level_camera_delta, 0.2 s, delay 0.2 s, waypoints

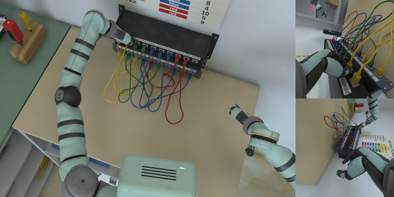R 369 975 406, 43 74 52, -77 0 64, 13, tips 13 21 104, 13 58 105, 6 36 62. L -51 1011 732, 17 87 47, -92 -3 39, 1, tips 20 -31 103, 13 -51 105, 6 -38 52. Base. Camera 1219, 3 91 42, 100 -3 0

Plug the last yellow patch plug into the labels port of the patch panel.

R499501502500500500501t500500500i501499500m500501499 L500502500501499499499t498483493i503519492m500500500 B500500500
